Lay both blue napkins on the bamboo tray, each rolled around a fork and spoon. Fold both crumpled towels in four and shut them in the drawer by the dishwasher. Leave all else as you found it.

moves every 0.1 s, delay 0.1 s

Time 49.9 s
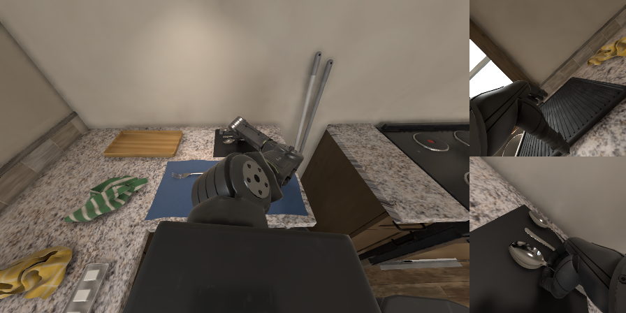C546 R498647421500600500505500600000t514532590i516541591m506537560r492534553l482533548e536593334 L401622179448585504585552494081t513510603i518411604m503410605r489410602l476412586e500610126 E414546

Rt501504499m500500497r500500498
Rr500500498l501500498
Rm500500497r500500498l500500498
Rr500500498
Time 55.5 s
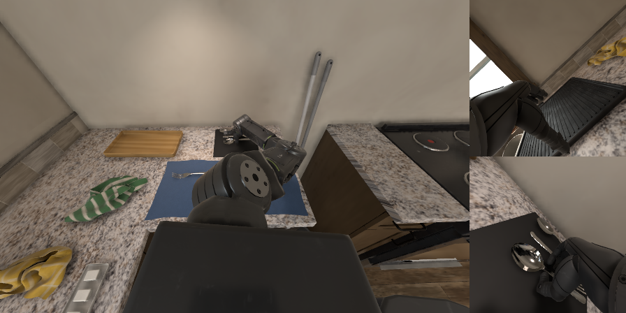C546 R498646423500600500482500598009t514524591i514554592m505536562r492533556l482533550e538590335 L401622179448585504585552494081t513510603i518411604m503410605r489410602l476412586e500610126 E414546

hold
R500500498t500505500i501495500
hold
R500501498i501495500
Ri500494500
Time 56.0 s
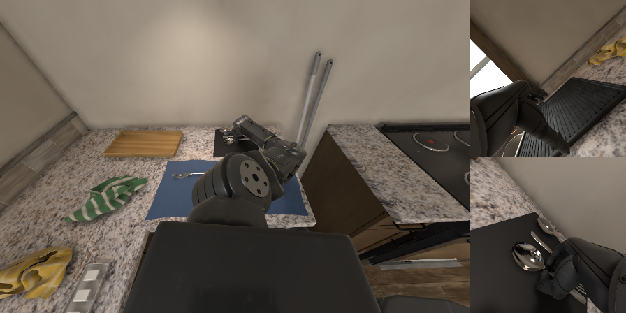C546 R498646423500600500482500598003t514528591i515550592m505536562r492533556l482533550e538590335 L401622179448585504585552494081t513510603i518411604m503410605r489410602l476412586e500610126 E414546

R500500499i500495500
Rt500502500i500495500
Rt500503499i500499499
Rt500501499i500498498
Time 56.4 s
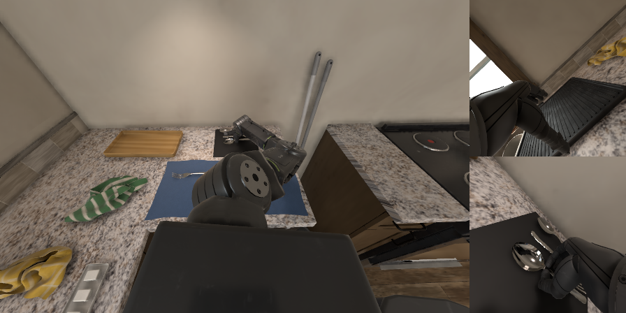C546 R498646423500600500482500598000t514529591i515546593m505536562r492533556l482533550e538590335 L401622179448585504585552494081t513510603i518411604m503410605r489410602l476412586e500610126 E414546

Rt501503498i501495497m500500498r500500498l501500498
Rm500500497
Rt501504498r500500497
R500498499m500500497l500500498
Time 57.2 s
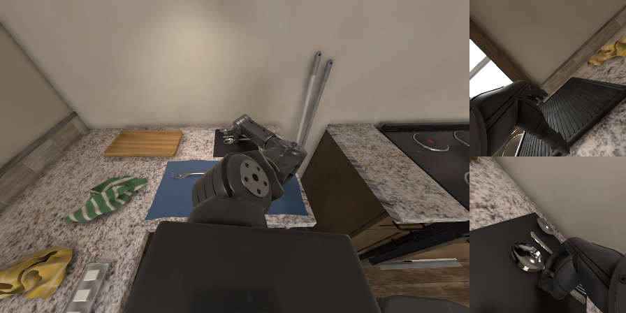C546 R498646423500600500482500598000t515531590i516544591m505537557r492533552l482533546e538590335 L401622179448585504585552494081t513510603i518411604m503410605r489410602l476412586e500610126 E414546

R500489499e500503498
R500489499e498506497
R499489499m500501499r500501499l500501499e498505497
R500489499e498504498
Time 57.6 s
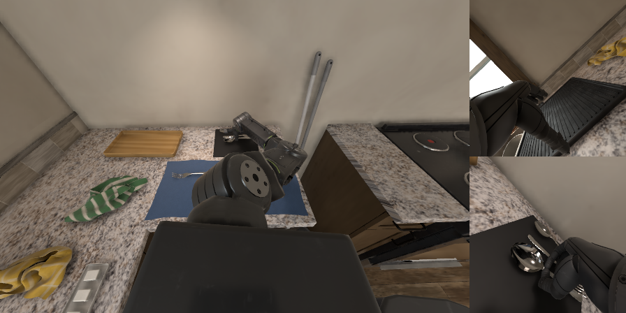C546 R498642423500600500482500598000t515530590i516544591m505537555r492533550l482534545e538590334 L401622179448585504585552494081t513510603i518411604m503410605r489410602l476412586e500610126 E414546

R500490499
R500491499
R500493499t500505498i500497499r500501499
hold
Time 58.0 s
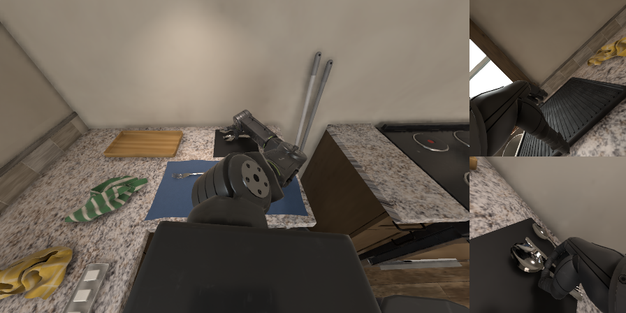C546 R498640423500600500482500598000t515530590i516543591m505537554r492534549l482535544e538591334 L401623179448585504585552494081t513510603i518411604m503410605r489410602l476412586e500610126 E414546

R500497499
hold
hold
hold
R496497495
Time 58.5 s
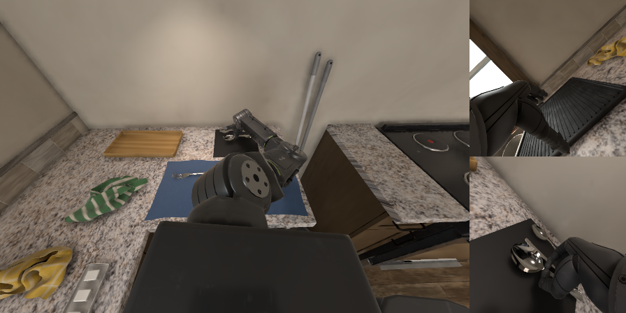C546 R498639423500600500482500598000t515531591i516544592m505537554r492535549l482535544e538591334 L401623179448585504585552494081t513510603i518411604m503410605r489410602l476412586e500610126 E414546

R491495489
R484493482
R478491476
R475493473
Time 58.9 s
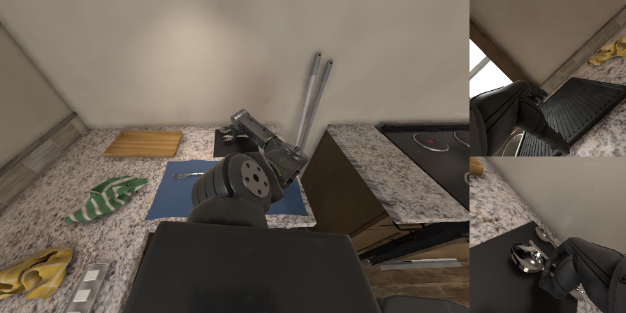C546 R495638419500600501482499598000t515531591i516544592m505537554r492535549l482535544e539592333 L401623179448585504585552494081t513510603i518411604m503410605r489410602l476412586e500610126 E414546

R474495471
R475498470
R475498470
R475499469499501500500
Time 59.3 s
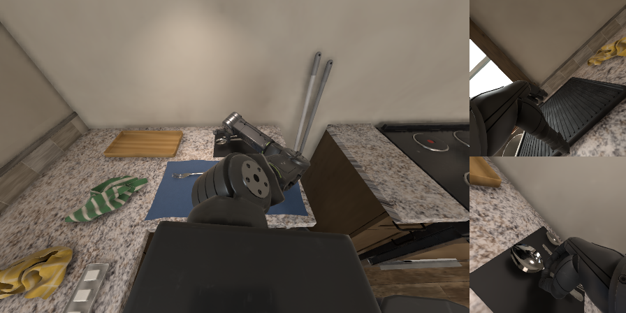C546 R486636410500600501482499598000t514531591i516544592m505537554r492535549l482535544e540594330 L401623179448585504585552494081t513510603i518411604m503410605r489410602l476412586e500610126 E414546

R475499469499502500500
R475500468e498507496
R475499469500502500500e498507497
R476499468500503500500e497507497
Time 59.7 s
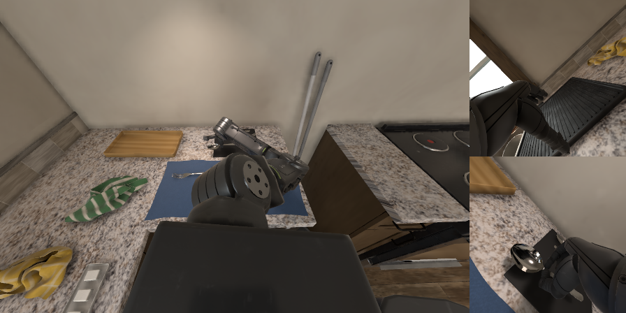C546 R478636400500600500484500599000t514531591i516544592m505537554r492535549l482535544e539597328 L401623179448585504585552494081t513510603i518411604m503410605r489410602l476412586e500610126 E414546

R476499469e495507498
R476499469499503501500e497498504
R475499469499503501500e497493509
R475500469499503500500e498487514
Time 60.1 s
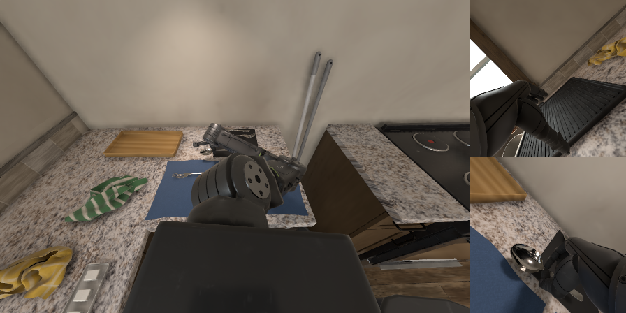C546 R470636390500600501487499599000t514531591i516544592m505537554r492535549l482535544e538599327 L401622179448585504585552494081t513510603i518411604m503410605r489410602l476412586e500610126 E414546

R475499469500503500500e497476523
R475499470500503500500e496460534
R475499470e491447542
R475500471499502500500t501505497e481442545
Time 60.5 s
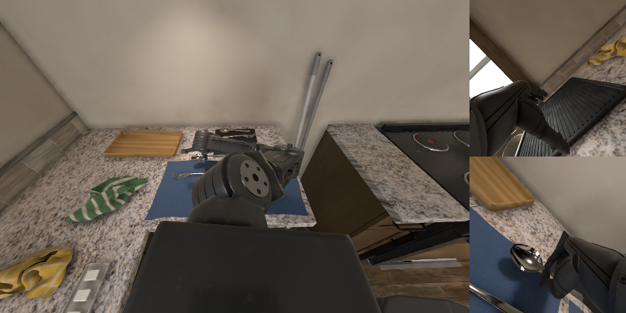C546 R461636380500600501491499600000t514531591i516544592m505538554r492535549l482535544e538592334 L401622179448585504585552494081t513510603i518411604m503410605r489410602l476412586e500610126 E414546

R475501471e471445542
R474504472499502500500e463454537
R474508473e459466530
R475511476498501501500e459474524
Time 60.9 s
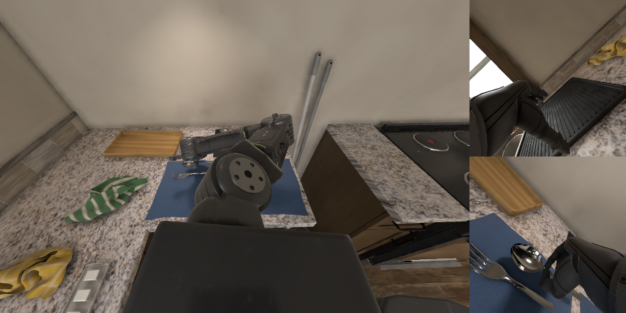C546 R453637371500600501493499600000t515531591i516544592m505538554r492535549l482535544e530573348 L401622179448585504585553494081t513510603i518411604m503410605r489410602l476412586e500610126 E414546

R478511479e460481518
R483509483499501500500
R487506487
hold
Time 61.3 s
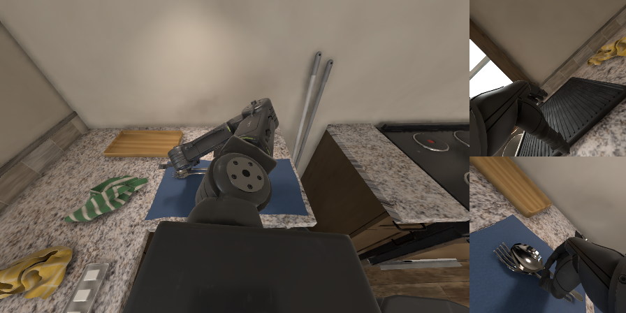C546 R446640364500600500494500600000t515531591i516544592m505538554r492535549l482535544e517566355 L401622179448585504585552494081t513510603i518411604m503410605r489410602l476412586e500610126 E414546

R497501496
hold
hold
hold
hold
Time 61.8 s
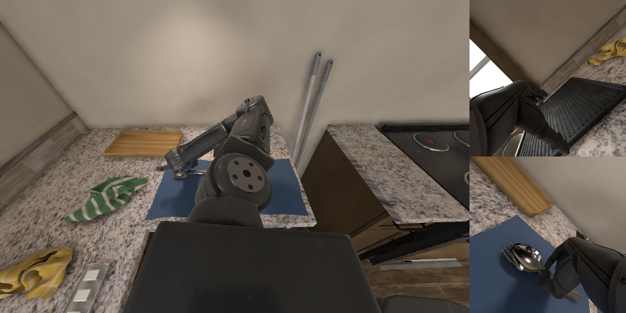C546 R444641363500600500494500600000t515531591i516544592m505538554r492535549l482535544e512565356 L401622179448585504585552494081t513510603i518411604m503410605r489410602l476412586e500610126 E414546

hold
R501500499
R501501499
R501503499
R501504499
R501505499e498502500
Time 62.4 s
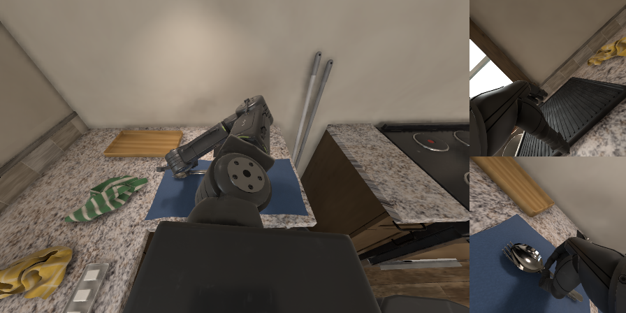C546 R445642363500600500494500600000t515531591i516544592m505538554r492535549l482535544e512564356 L401622179448585504585552494081t513510603i518411604m503410605r489410602l476412586e500610126 E414546

R501506499e499506499
R501506499e500506499
R501505499e501505499
R501503499e501507498
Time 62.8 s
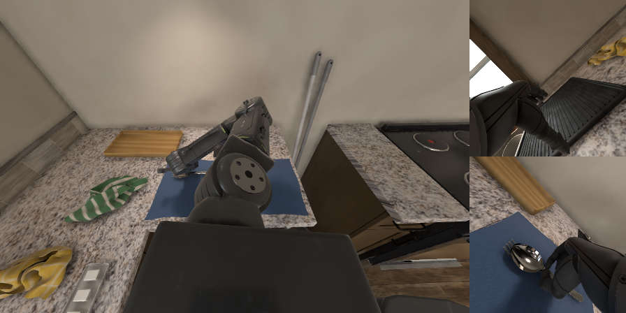C546 R445644362500600500494500600000t515531591i516544592m505538554r492535549l482535544e512565356 L401622179448585504585552494081t513510603i518411604m503410605r489410602l476412586e500609126 E414546

R501502499e502506498
Re502506498
hold
hold
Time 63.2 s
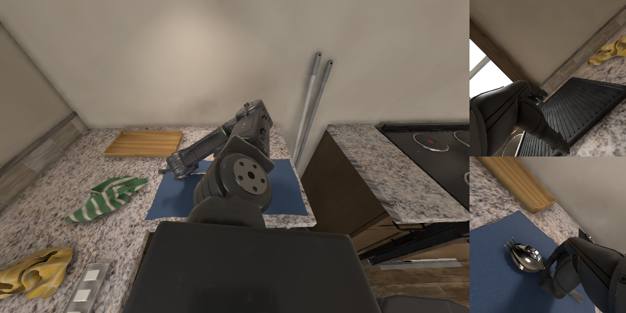C546 R445645362500600500494500600000t515531591i516544592m505538554r492535549l482535544e512568356 L401623179448585504585552494081t513510603i518411604m503410605r489410602l476412586e500610126 E414546

hold
R500500500
R500501500
R500502500
Ri500498499
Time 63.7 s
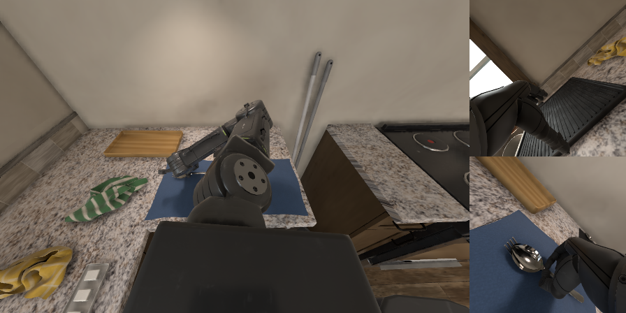C546 R445646363500600500494500600000t515531591i516544592m505538554r492535549l482535544e512568356 L401622179448585504585552494081t513510603i518411604m503410605r489410602l476412586e500610126 E414546

Rt500501499i500499500
Rt500499500i500501500
Rt500498500i500501500
Rt500498500i500502500
